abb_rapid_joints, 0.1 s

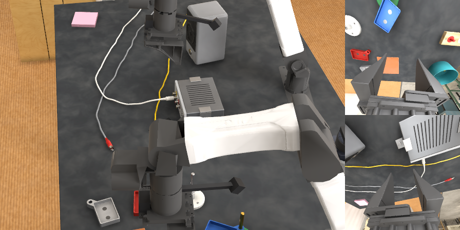R joints 1 21 79 76 89 1, 400 -291 120, 7 1 -100, 0 100 1, 52. L joints 1 25 75 80 90 2, 399 291 115, 0 0 -100, -2 100 0, 75. Camera 459 974 1023, -3 -75 -66, -100 3 1
T_ROB_R: MoveAbsJ [1.0,21.3,79.0,76.0,89.2,1.0], vmax, fine, tool0;
T_ROB_R: g_MoveTo 51.9;
T_ROB_L: MoveAbsJ [1.1,25.2,75.2,79.8,89.9,2.3], vmax, fine, tool0;
T_ROB_L: g_MoveTo 75.0;

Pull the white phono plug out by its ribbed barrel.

T_ROB_R: MoveAbsJ [3.4,23.2,77.6,76.3,89.4,2.5], vmax, fine, tool0;
T_ROB_R: g_MoveTo 39.9;
